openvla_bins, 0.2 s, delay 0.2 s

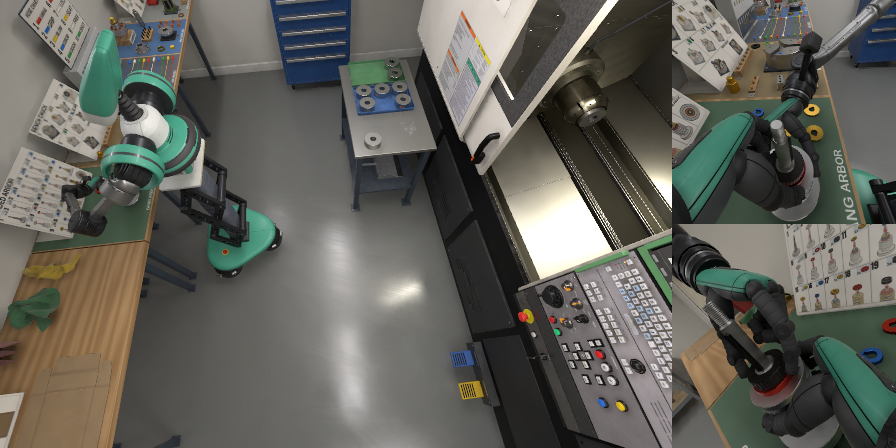R -1167 -171 1529, 42 91 -3, -89 41 -17, 70, tips 15 6 124, 21 90 125, 4 91 125, -12 91 121, -27 88 110. L -1170 -195 1489, 46 18 87, 46 79 -41, 38, tips 16 -10 125, 14 -82 125, 7 -44 70, -10 -41 61, -22 -40 55. Base. Camera 1361, -2 -43 -90

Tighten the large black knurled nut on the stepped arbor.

128 128 128 128 128 128 145 128 128 128 128 128 128 128 128 128 128 128 128 128 128 128 128 129 128 128 111 91 99 128 127 128 128 128 128 128 128 128 128 128 129 128 128 128 128 128 128
